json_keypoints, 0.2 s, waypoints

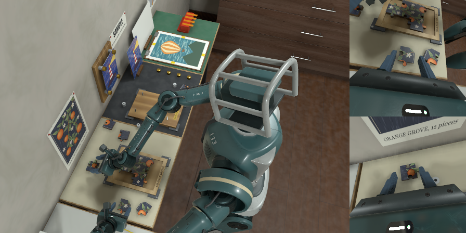R 612 92 39, 78 3 -63, 4 -100 0, 58. L 427 248 42, -1 -77 -64, -100 1 0, 58. Base. Camera 106 626 1391, 14 -55 -83, -96 -28 2
{"right": {"points": [519.1, 88.9, 114.5, 611.0, 131.5, 39.3, 613.8, 53.4, 39.0]}, "left": {"points": [428.2, 340.4, 119.2, 387.8, 249.0, 42.1, 465.9, 247.9, 42.0]}, "base": [0.0, 0.0, 0.000]}

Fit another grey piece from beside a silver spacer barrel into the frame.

{"right": {"points": [518.9, 88.7, 113.4, 610.8, 131.5, 38.2, 613.6, 53.4, 37.9]}, "left": {"points": [428.1, 340.3, 119.2, 387.8, 248.9, 42.1, 466.0, 247.9, 42.0]}, "base": [-0.2, 0.0, 0.000]}
